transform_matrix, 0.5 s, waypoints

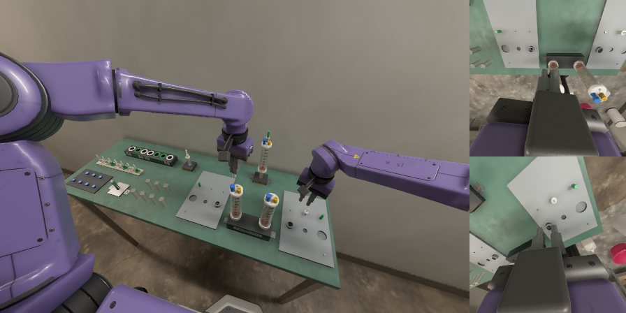R 497 -149 145, 0 0 -100, -42 -91 0, 16. L 471 109 265, 1 0 -100, -22 -98 0, 4. Base. Camera 131 21 644, 71 19 -68, 25 -97 0
right matrix: 0.909 -0.417 -0.004 0.497 -0.417 -0.909 0.004 -0.149 -0.005 -0.002 -1.000 0.145; gripper: 0.016
left matrix: 0.975 -0.221 0.009 0.471 -0.221 -0.975 0.001 0.109 0.009 -0.003 -1.000 0.265; gripper: 0.004
base: 0.000 0.000 0.000

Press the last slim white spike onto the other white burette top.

right matrix: 0.976 -0.220 0.000 0.522 -0.220 -0.976 -0.004 -0.187 0.001 0.004 -1.000 0.082
left matrix: 0.975 -0.221 0.002 0.428 -0.221 -0.975 0.000 0.088 0.002 -0.001 -1.000 0.287; gripper: 0.000
